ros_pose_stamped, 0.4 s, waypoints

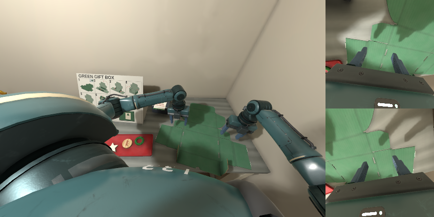R 563 -62 850, -5 10 -99, 31 -94 -11, 70. L 474 204 851, 3 -11 -99, 33 -94 11, 70. Base. Head 36 45. Camera 95 48 1365, 57 41 -71, 59 -81 0
right_pose: {position: {x: 0.5629, y: -0.0624, z: 0.8502}, orientation: {x: -0.986, y: -0.160, z: 0.016, w: 0.055}}
right_gripper: {position: 0.0701}
left_pose: {position: {x: 0.4736, y: 0.2039, z: 0.8510}, orientation: {x: 0.984, y: 0.166, z: 0.005, w: 0.056}}
left_gripper: {position: 0.0699}
base: {forward: 0.0000, left: 0.0000, turn_left: 0.000}
head: {pan: 0.625, tilt: 0.787}

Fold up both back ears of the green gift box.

right_pose: {position: {x: 0.5886, y: -0.0587, z: 0.8405}, orientation: {x: -0.986, y: -0.160, z: 0.012, w: 0.040}}
left_pose: {position: {x: 0.4957, y: 0.2171, z: 0.8418}, orientation: {x: 0.985, y: 0.166, z: 0.007, w: 0.041}}
base: {forward: 0.0000, left: 0.0001, turn_left: 0.000}
